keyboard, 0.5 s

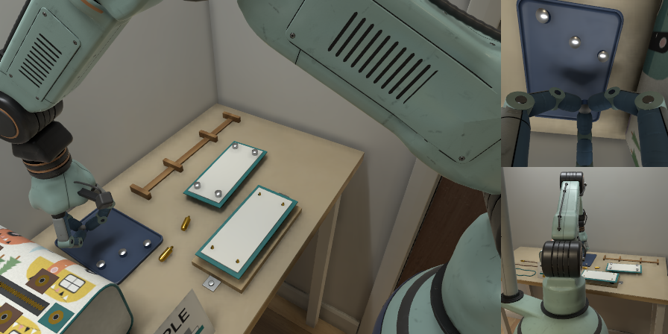R -302 493 414, 0 100 0, -83 0 -56, 10, tips 0 -13 131, 12 7 132, -11 7 132. Base. Camera 540, -2 65 76, 100 3 0

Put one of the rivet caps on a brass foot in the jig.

> d71 r21 s9 e20 x10
